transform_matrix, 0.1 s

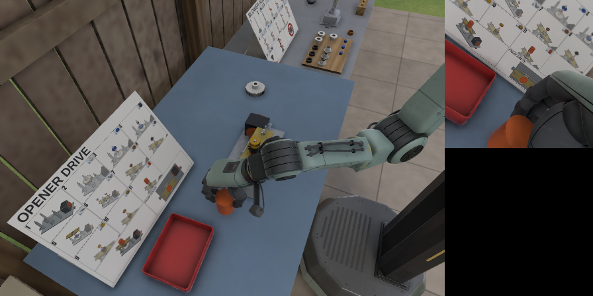R 539 367 83, 0 0 -100, 100 -1 0, 42, tips 20 26 148, 31 87 150, 7 87 149, -14 52 68. Camera 366 686 778, 29 -54 -79, -91 -42 -4
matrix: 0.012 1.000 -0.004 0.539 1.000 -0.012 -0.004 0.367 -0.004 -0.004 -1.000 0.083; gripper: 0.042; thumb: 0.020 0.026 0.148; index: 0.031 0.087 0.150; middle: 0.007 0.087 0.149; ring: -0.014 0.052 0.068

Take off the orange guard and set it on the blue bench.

matrix: 0.012 1.000 0.002 0.539 1.000 -0.012 0.003 0.365 0.003 0.002 -1.000 0.058; gripper: 0.027; thumb: 0.023 0.062 0.137; index: 0.029 0.068 0.145; middle: 0.007 0.068 0.143; ring: -0.014 0.051 0.068
